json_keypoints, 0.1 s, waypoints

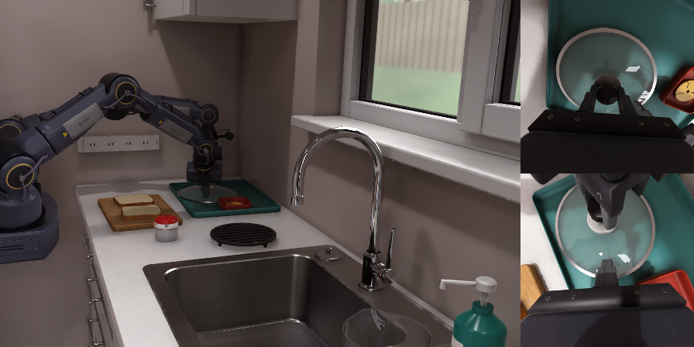R 645 44 31, 19 46 -86, 92 -39 0, 0. L 677 125 59, 0 0 -100, 18 -98 0, 36. Base. Camera 99 -1709 521, 38 90 -22, 92 -38 3
{"right": {"points": [621.5, -12.1, 134.2, 635.6, 47.6, 30.6, 654.1, 39.8, 30.5]}, "left": {"points": [677.6, 125.4, 179.2, 682.5, 97.7, 59.2, 672.3, 152.8, 59.1]}, "base": [0.0, 0.0, 0.000]}

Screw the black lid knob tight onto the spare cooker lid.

{"right": {"points": [621.2, -11.9, 130.6, 635.0, 47.3, 26.7, 653.4, 39.5, 26.6]}, "left": {"points": [677.6, 125.5, 178.1, 683.1, 92.7, 58.1, 671.4, 157.7, 58.0]}, "base": [0.1, 0.1, 0.000]}
